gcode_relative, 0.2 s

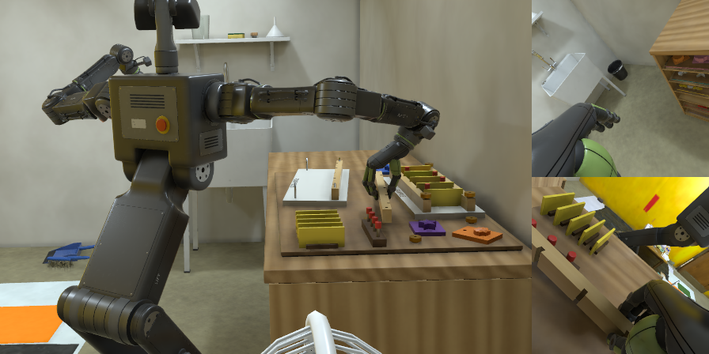R 157 -575 65, 0 0 -100, -55 83 0, 14, tips 17 34 123, 19 64 125, 4 62 124, -12 59 121, -28 61 109. L 426 434 238, 0 0 -100, -100 0 0, 96, tips 15 12 123, 21 -106 124, 4 -106 125, -13 -107 122, -28 -104 102. Base. Camera -1314 -1103 445, 84 50 -21, 51 -86 -3

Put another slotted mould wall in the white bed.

T1 G91 G1 X4.7 Y9.0 Z18.9 A0.0 B0.0 C0.0 S0.0
